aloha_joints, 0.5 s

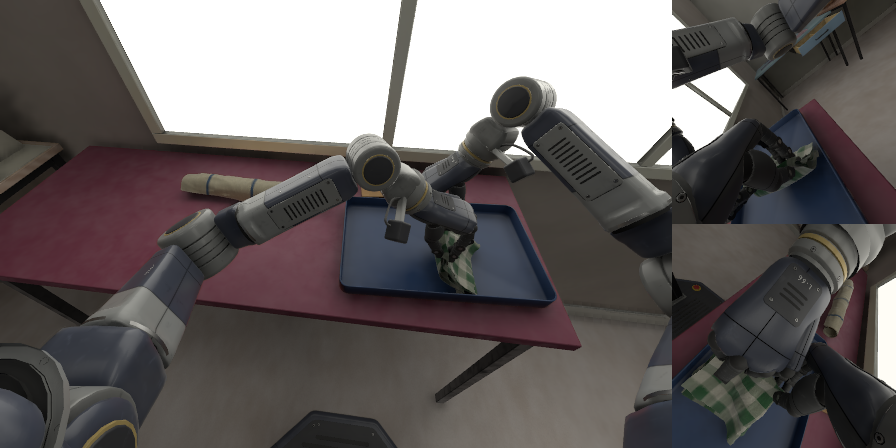R joints 34 85 -70 73 96 -94 -52, 521 -156 875, 1 -26 -97, -2 97 -26, 1, tips 14 34 125, 24 51 125, 5 47 126, -10 43 56, -22 42 51. L joints 7 69 -64 84 81 -66 -21, 433 -158 875, 1 -21 -98, -3 98 -21, 2, tips 15 -35 125, 25 -51 126, 7 -52 126, -10 -43 56, -22 -42 51. Torso joints 426. Base. Camera 112 8 1285, 66 8 -74, 12 -99 0
[0.114, 1.211, -1.110, 1.474, 1.422, -1.145, -0.362, 0.02, 0.015, -0.035, 0.125, 0.025, -0.051, 0.126, 0.007, -0.052, 0.126, -0.010, -0.043, 0.056, -0.022, -0.042, 0.051, 0.602, 1.479, -1.220, 1.278, 1.684, -1.646, -0.907, 0.01, 0.014, 0.034, 0.125, 0.024, 0.051, 0.125, 0.005, 0.047, 0.126, -0.010, 0.043, 0.056, -0.022, 0.042, 0.051, 0.426, 0.000, 0.000, 0.000]

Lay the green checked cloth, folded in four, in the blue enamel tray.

[0.380, 0.937, -1.141, 1.603, 1.450, -1.106, -0.623, 0.00, 0.017, -0.055, 0.118, 0.022, -0.040, 0.122, 0.005, -0.042, 0.121, -0.010, -0.043, 0.056, -0.022, -0.042, 0.051, 0.396, 1.448, -1.355, 1.257, 1.538, -1.570, -0.750, 0.00, 0.017, 0.055, 0.117, 0.021, 0.042, 0.121, 0.005, 0.038, 0.120, -0.011, 0.043, 0.056, -0.022, 0.042, 0.051, 0.427, 0.000, 0.000, 0.000]
